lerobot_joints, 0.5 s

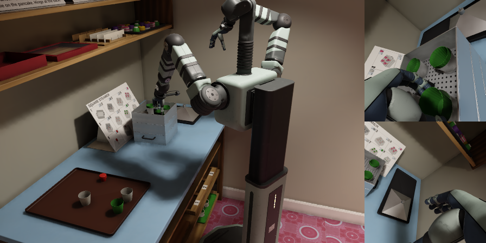R joints 170 39 64 108 83 -32 -27, 402 -204 517, -1 0 -100, 100 0 -1, 81, tips 13 -10 103, 18 89 104, 3 90 105, -11 90 102. L joints 137 -4 11 107 0 7 -7, 552 97 188, 0 1 -100, -96 28 0, 44, tips 12 -8 105, 20 -65 105, 5 -65 106, -9 -34 55. Torso joints 778. Base. Camera -771 1059 863, 69 -59 -42, -66 -75 -3
{"right_j1.pos": 169.8, "right_j2.pos": 38.8, "right_j3.pos": 63.8, "right_j4.pos": 107.5, "right_j5.pos": 83.0, "right_j6.pos": -31.9, "right_j7.pos": -26.9, "right_grip.pos": 100, "right_thumb_x.pos": 12.5, "right_thumb_y.pos": -10.4, "right_thumb_z.pos": 103.3, "right_index_x.pos": 17.7, "right_index_y.pos": 89.0, "right_index_z.pos": 104.3, "right_middle_x.pos": 3.3, "right_middle_y.pos": 89.6, "right_middle_z.pos": 105.3, "right_ring_x.pos": -10.5, "right_ring_y.pos": 89.9, "right_ring_z.pos": 102.2, "left_j1.pos": 136.7, "left_j2.pos": -4.3, "left_j3.pos": 10.7, "left_j4.pos": 106.6, "left_j5.pos": 0.3, "left_j6.pos": 7.0, "left_j7.pos": -7.4, "left_grip.pos": 55, "left_thumb_x.pos": 12.2, "left_thumb_y.pos": -8.4, "left_thumb_z.pos": 104.6, "left_index_x.pos": 20.1, "left_index_y.pos": -65.4, "left_index_z.pos": 105.3, "left_middle_x.pos": 5.3, "left_middle_y.pos": -65.2, "left_middle_z.pos": 105.6, "left_ring_x.pos": -8.6, "left_ring_y.pos": -33.6, "left_ring_z.pos": 54.7, "t1.pos": 777.9, "forward.pos": 0.0, "left.pos": 0.0, "turn_left.pos": 0.0}

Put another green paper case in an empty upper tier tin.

{"right_j1.pos": 169.8, "right_j2.pos": 38.8, "right_j3.pos": 63.8, "right_j4.pos": 107.6, "right_j5.pos": 83.0, "right_j6.pos": -32.0, "right_j7.pos": -26.8, "right_grip.pos": 100, "right_thumb_x.pos": 12.5, "right_thumb_y.pos": -10.3, "right_thumb_z.pos": 103.3, "right_index_x.pos": 17.8, "right_index_y.pos": 89.0, "right_index_z.pos": 104.3, "right_middle_x.pos": 3.3, "right_middle_y.pos": 89.6, "right_middle_z.pos": 105.3, "right_ring_x.pos": -10.6, "right_ring_y.pos": 89.9, "right_ring_z.pos": 102.2, "left_j1.pos": 135.3, "left_j2.pos": -4.5, "left_j3.pos": 10.6, "left_j4.pos": 106.3, "left_j5.pos": 0.3, "left_j6.pos": 8.2, "left_j7.pos": -7.5, "left_grip.pos": 58, "left_thumb_x.pos": 12.2, "left_thumb_y.pos": -7.4, "left_thumb_z.pos": 104.6, "left_index_x.pos": 20.1, "left_index_y.pos": -66.9, "left_index_z.pos": 105.3, "left_middle_x.pos": 5.3, "left_middle_y.pos": -66.2, "left_middle_z.pos": 105.6, "left_ring_x.pos": -8.6, "left_ring_y.pos": -33.6, "left_ring_z.pos": 54.8, "t1.pos": 777.9, "forward.pos": 0.0, "left.pos": 0.0, "turn_left.pos": 0.0}
